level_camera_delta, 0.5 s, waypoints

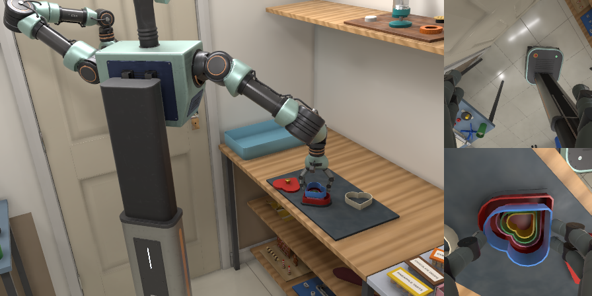R 302 960 1597, 0 100 0, -94 0 35, 73, tips 0 -46 145, 12 44 146, -12 44 146. L -491 528 1876, 0 100 0, 95 0 -32, 126, tips 0 75 145, 12 -74 147, -12 -74 147. Base. Camera 1852, -3 43 90, 100 8 0

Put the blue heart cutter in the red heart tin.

R500515500500500500485t500509499i500492499m500494500 B500500500
